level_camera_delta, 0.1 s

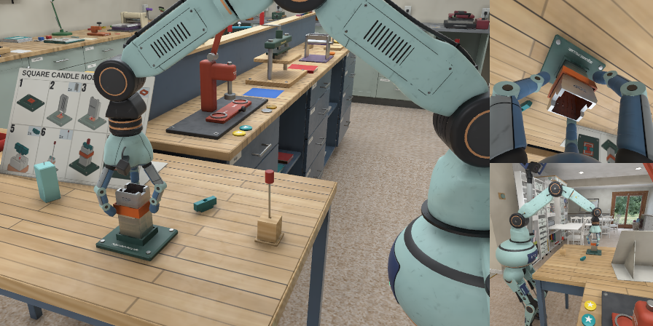R -220 416 775, -1 100 0, -93 -1 37, 75, tips 0 -45 146, 40 23 146, -39 23 147. Base. Camera 507, 0 39 92, 100 0 0

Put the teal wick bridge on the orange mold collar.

R500470501500501500493t500505501i495497500m505497500 B500500500
